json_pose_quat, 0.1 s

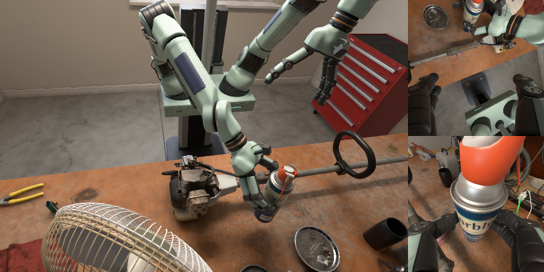R 815 11 204, 59 52 -61, 66 -75 0, 58, tips 0 -42 176, 15 39 178, -15 40 178. L 592 124 414, 3 -28 -96, -25 -93 26, 152, tips 0 92 177, 15 -91 178, -15 -91 178. Camera 1077 -296 756, -67 20 -71, 21 97 8
{"right": {"position": [0.815, 0.011, 0.204], "rotation": [0.153, -0.840, -0.318, -0.411], "gripper": 0.058, "thumb": [0.000, -0.042, 0.176], "index": [0.015, 0.039, 0.178], "middle": [-0.015, 0.040, 0.178]}, "left": {"position": [0.592, 0.124, 0.414], "rotation": [0.139, 0.982, -0.125, 0.033], "gripper": 0.152, "thumb": [0.000, 0.092, 0.177], "index": [0.015, -0.091, 0.178], "middle": [-0.015, -0.091, 0.178]}}

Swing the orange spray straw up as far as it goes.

{"right": {"position": [0.784, 0.000, 0.257], "rotation": [0.168, -0.829, -0.347, -0.406], "gripper": 0.044, "thumb": [0.000, -0.019, 0.171], "index": [0.015, 0.020, 0.174], "middle": [-0.015, 0.020, 0.174]}, "left": {"position": [0.630, 0.131, 0.418], "rotation": [0.234, 0.947, -0.204, 0.084]}}
